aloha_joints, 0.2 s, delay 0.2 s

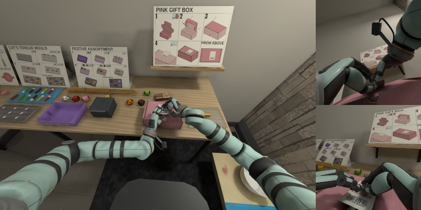R joints 37 31 -41 106 27 -46 91, 533 -1 95, 20 73 -66, 97 -4 26, 0, tips 11 33 103, 18 40 105, 4 39 102. L joints 42 33 -76 108 89 82 -77, 478 3 107, 80 -48 -35, -48 -19 -85, 18, tips 11 -23 105, 17 -53 105, 3 -54 105. Torso joints 233. Base. Head 4 42. Camera 142 4 559, 65 5 -76, 6 -100 -1
[0.733, 0.583, -1.323, 1.891, 1.557, 1.428, -1.339, 0.22, 0.011, -0.023, 0.105, 0.017, -0.053, 0.105, 0.003, -0.054, 0.105, 0.646, 0.539, -0.716, 1.847, 0.477, -0.807, 1.595, 0.00, 0.011, 0.033, 0.103, 0.018, 0.040, 0.105, 0.004, 0.039, 0.102, 0.233, 0.000, 0.000, 0.000, 0.064, 0.727]

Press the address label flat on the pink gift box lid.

[0.722, 0.586, -1.322, 1.912, 1.549, 1.434, -1.355, 0.22, 0.013, -0.023, 0.105, 0.017, -0.053, 0.105, 0.003, -0.053, 0.105, 0.643, 0.527, -0.724, 1.825, 0.467, -0.798, 1.590, 0.00, 0.011, 0.035, 0.102, 0.019, 0.041, 0.105, 0.003, 0.041, 0.105, 0.232, 0.000, 0.000, 0.001, 0.064, 0.727]
